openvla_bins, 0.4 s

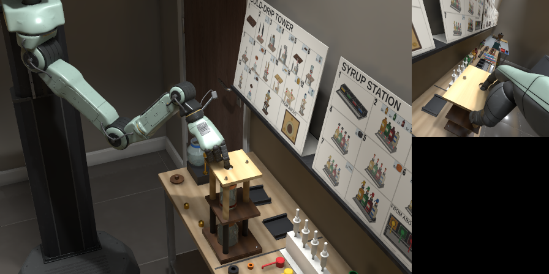R 55 76 2072, 30 73 61, 37 50 -78, 38, tips 19 17 149, 19 94 150, 8 54 76, -14 51 67. Base. Camera 1520, -1 -84 -54

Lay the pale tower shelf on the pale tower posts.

128 129 128 128 128 128 90 126 104 132 125 152 132 128 128 128 128 128 128 128 128 128
